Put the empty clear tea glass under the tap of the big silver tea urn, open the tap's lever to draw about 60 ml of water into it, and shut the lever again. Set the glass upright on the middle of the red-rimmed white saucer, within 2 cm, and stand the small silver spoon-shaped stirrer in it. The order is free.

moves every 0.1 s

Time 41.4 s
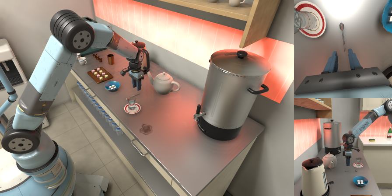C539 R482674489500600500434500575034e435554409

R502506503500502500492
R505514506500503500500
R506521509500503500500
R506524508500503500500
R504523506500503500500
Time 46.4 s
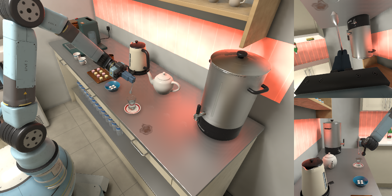C539 R482634450579525444558500581004e389538422

hold
hold
hold
R500499499
hold
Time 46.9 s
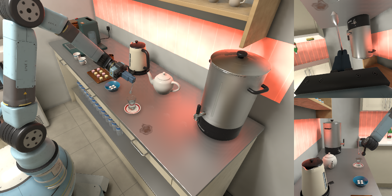C539 R482634450579525444558500581004e389538422

hold
R500499500
hold
hold
R499508500
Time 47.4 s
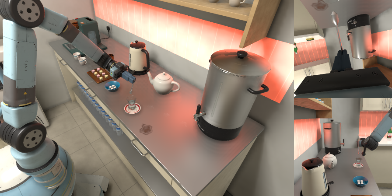C539 R482634450579525444558500581004e389538422

R499518500
R500527501
R500531500
R500533500
R499530500
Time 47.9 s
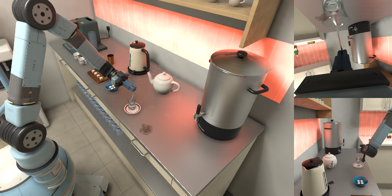C539 R482649450579525444558500581004e394544431

R499524501
R499518501
R498515500
R498513500
R499512501
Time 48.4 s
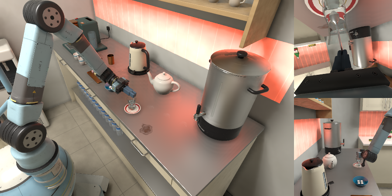C539 R481659450579525444558500581004e398549438

R499511501500500500518
R499507501
hold
hold
hold
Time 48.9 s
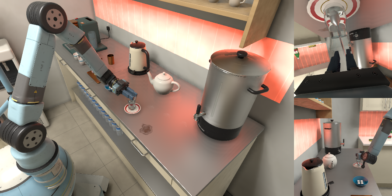C539 R481662450579525444558500581022e399550441

hold
R494491504502500502500
R488482508503500505540
R484469511505500507540
R485460511506500508540
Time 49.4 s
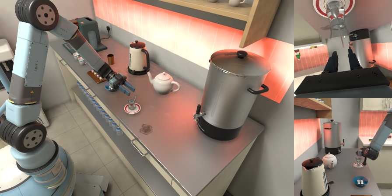C539 R476653454577534445558500581038e395545434

R487452509507500509540
R491452506507500510540
R494460504506500508540
R495472503504500505534
R498486502502500503500
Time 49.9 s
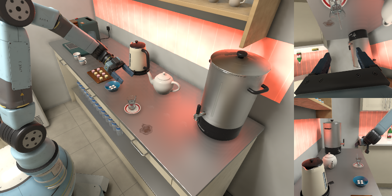C539 R472634456571549450558500582083e385535414

hold
R500499500
hold
hold
hold
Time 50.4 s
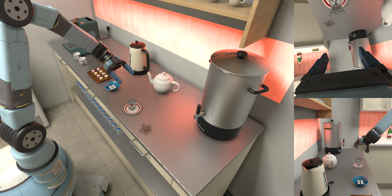C539 R472634456571550450558500582094e385534413

hold
hold
hold
hold
hold
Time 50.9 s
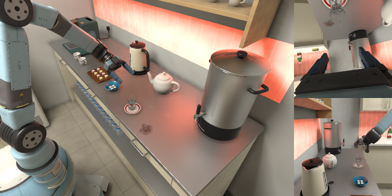C539 R472634456571550450558500582094e385534413

hold
hold
hold
hold
hold
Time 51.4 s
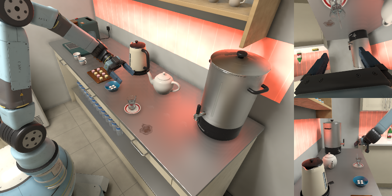C539 R472634456571550450558500582094e385534413

done
